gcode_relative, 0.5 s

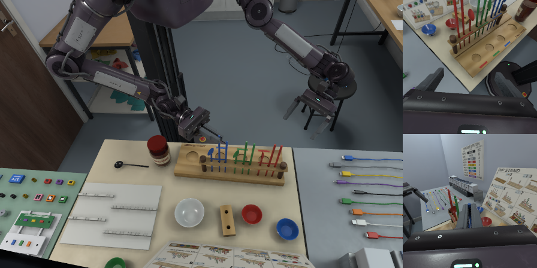R 354 -249 232, 99 -7 -9, -7 -100 1, 5. L 542 -8 158, -24 -66 -71, -94 34 0, 110. Base. Camera 623 -640 831, -41 49 -77, 82 57 -9

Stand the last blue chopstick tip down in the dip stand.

T1 G91 G1 X-0.6 Y-1.2 Z-10.6 A0.0 B0.0 C0.0 S0.2
